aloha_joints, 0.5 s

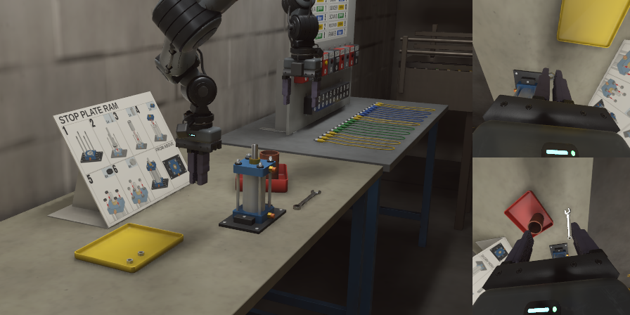R joints 82 63 -124 122 -56 -23 53, 303 -311 254, 0 0 -100, -100 0 0, 76. L joints 43 31 -82 87 -67 -38 42, 376 149 139, 1 0 -100, 100 -6 1, 12. Torso joints 712. Base. Camera -311 1336 564, 43 -86 -26, -89 -45 1
[0.758, 0.547, -1.429, 1.523, -1.172, -0.659, 0.730, 0.13, 1.437, 1.100, -2.156, 2.128, -0.973, -0.405, 0.917, 0.80, 0.712, 0.000, 0.000, 0.000]

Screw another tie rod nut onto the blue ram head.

[0.721, 0.390, -1.311, 1.606, -1.453, -0.775, 1.992, 0.09, 1.435, 1.099, -2.156, 2.125, -0.971, -0.405, 0.915, 0.80, 0.713, 0.000, 0.000, 0.000]
